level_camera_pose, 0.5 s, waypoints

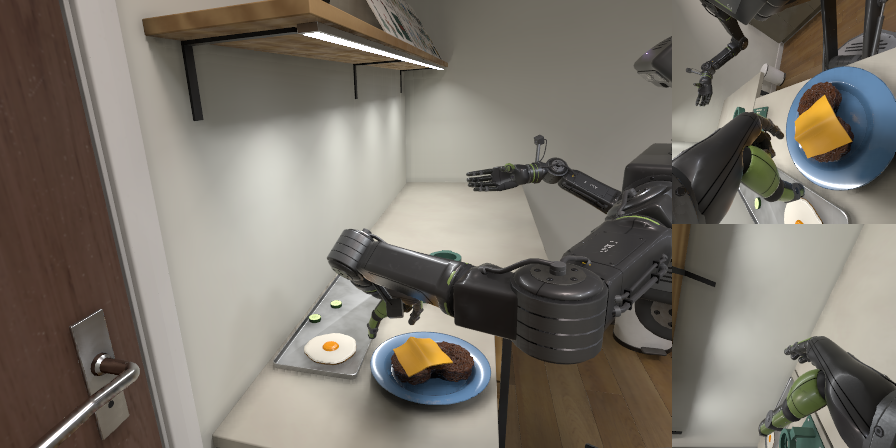R 440 264 1284, -80 -15 -58, -59 29 75, 96, tips 15 -12 123, 21 106 124, 4 106 125, -13 107 122, -28 104 102. L 81 429 714, -16 93 32, -90 0 -44, 50, tips 15 -3 124, 15 -91 126, 7 -44 74, -10 -40 66, -21 -39 59. Base. Camera 518, -2 30 96, 100 7 0
R610566571420485442441529575096t500500500i500500500m500500500r500500500l500500500 L520607428484593532410500456050t500500500i500500500m500500500r500500500l500500500 B500500500

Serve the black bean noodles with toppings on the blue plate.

L496610441466592521450501414050
